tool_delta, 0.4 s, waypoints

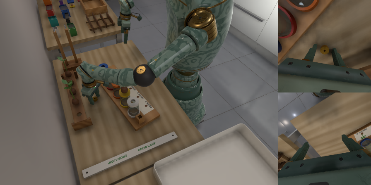R -103 681 1057, -13 99 -3, 20 -1 -98, 110. L -250 808 650, 0 100 0, -36 0 -93, 50. Base. Camera 821, -1 76 65, 100 1 0

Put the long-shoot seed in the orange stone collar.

R500500501501499500500 L500500500500500500469 B500500500
